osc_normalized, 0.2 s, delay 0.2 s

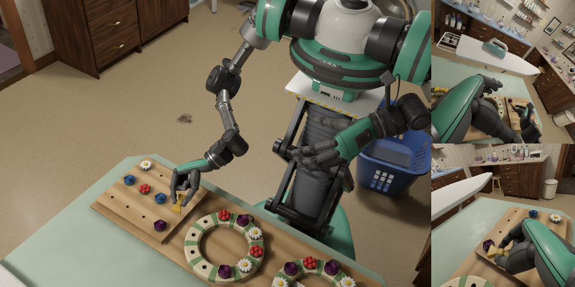R 556 -206 89, 69 14 -71, 20 -98 1, 4, tips 15 32 124, 16 58 125, 6 44 67, -10 40 59, -22 40 54. L 432 76 375, -2 -90 -44, -99 -3 12, 96, tips 15 12 123, 21 -106 124, 4 -106 125, -13 -107 122, -28 -104 102. Camera 1141 282 1021, -61 -39 -69, -54 84 1

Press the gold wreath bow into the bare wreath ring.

[0.062, 0.094, 0.004, -0.002, 0.000, 0.209, 1.00, 0.000, 0.000, 0.000, 0.000, 0.000, 0.000, 0.000, 0.007, -0.004, 0.000, 0.000, 0.000, -0.003, 0.006, -0.013, 0.000, 0.000, 0.000, 0.000, 0.000, 0.000, -1.00, 0.000, 0.000, 0.000, 0.000, 0.000, 0.000, 0.000, 0.000, 0.000, 0.000, 0.000, 0.000, 0.000, 0.000, 0.000]
